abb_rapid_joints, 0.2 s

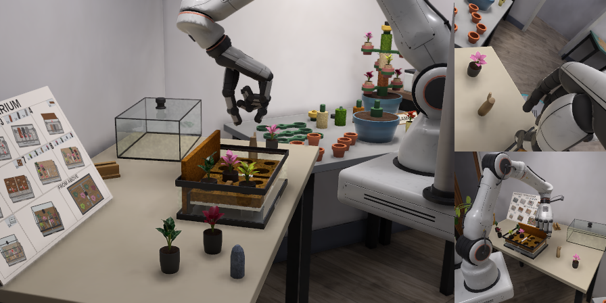R joints -31 25 95 -56 114 114, 493 160 158, -2 -1 -100, -45 -89 2, 9, tips 22 38 177, 30 95 178, 8 41 128, -13 48 94, -28 49 85. Torso joints 473. Base. Camera -567 1185 526, 71 -64 -30, -67 -74 0
MoveAbsJ [-31.3,24.7,95.3,-56.4,114.4,114.4], vmax, fine, tool0;
g_MoveTo 8.7;
Set_thumb [21.9,38.3,176.7];
Set_index [29.8,95.1,178.1];
Set_middle [7.7,41.5,128.1];
Set_ring [-12.9,47.8,93.7];
Set_little [-27.9,48.6,85.0];
Set_torso [473.4];
Set_base [0.0,0.0,0.0];

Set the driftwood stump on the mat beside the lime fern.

MoveAbsJ [-27.3,26.4,94.8,-58.1,111.3,113.4], vmax, fine, tool0;
g_MoveTo 6.5;
Set_thumb [21.0,39.5,176.5];
Set_middle [7.7,41.0,122.6];
Set_ring [-13.2,47.9,92.8];
Set_little [-26.7,48.7,85.5];
Set_base [0.1,-0.1,0.0];
